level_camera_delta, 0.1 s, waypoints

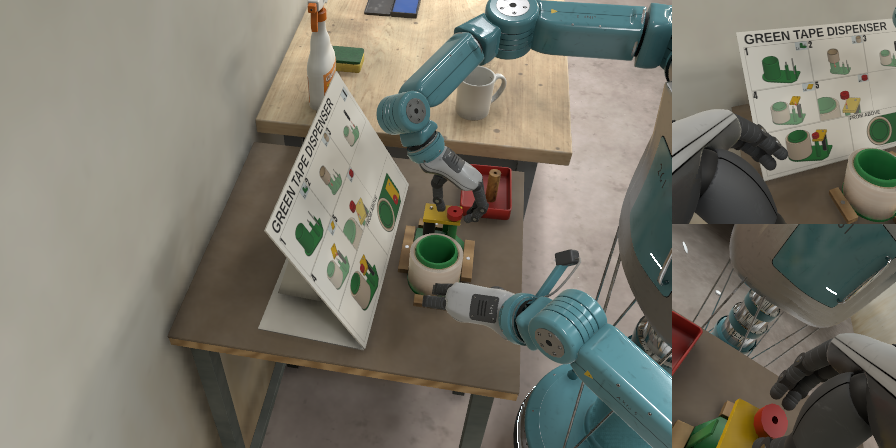R 193 881 872, 0 100 -1, 91 -1 -42, 37, tips 15 21 124, 24 73 125, 7 73 126. L 176 812 614, 12 79 60, 98 0 -20, 84, tips 15 3 124, 21 -96 125, 4 -96 125. Base. Camera 989, -2 72 69, 100 3 0

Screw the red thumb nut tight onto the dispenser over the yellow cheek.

R499501501501419501501t500499500 L500500500500500500499t500501500i500500500m500500500 B500500500
